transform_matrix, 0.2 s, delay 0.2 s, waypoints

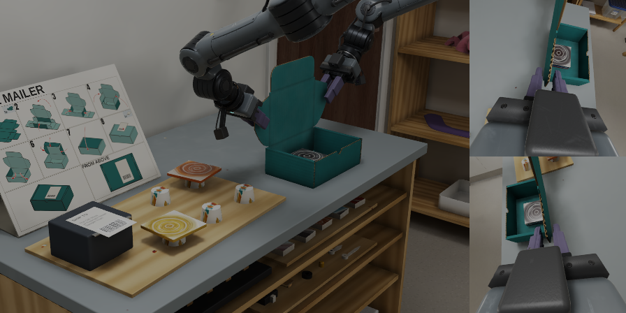R 528 -96 989, 1 79 -62, 100 -3 -1, 24. L 531 189 989, -1 -79 -61, -100 1 1, 24. Base. Camera -485 1524 1548, 59 -72 -36, -77 -63 1
right matrix: 0.024 1.000 0.014 0.528 0.616 -0.026 0.787 -0.096 0.787 -0.011 -0.616 0.989; gripper: 0.024
left matrix: 0.001 -1.000 -0.013 0.531 -0.613 0.010 -0.790 0.189 0.790 0.009 -0.613 0.989; gripper: 0.024
base: 0.000 0.000 0.000

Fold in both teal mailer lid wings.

right matrix: 0.024 1.000 0.015 0.529 0.616 -0.027 0.787 -0.097 0.787 -0.010 -0.617 0.990; gripper: 0.000
left matrix: 0.000 -1.000 -0.009 0.531 -0.617 0.007 -0.787 0.188 0.787 0.006 -0.617 0.989; gripper: 0.000
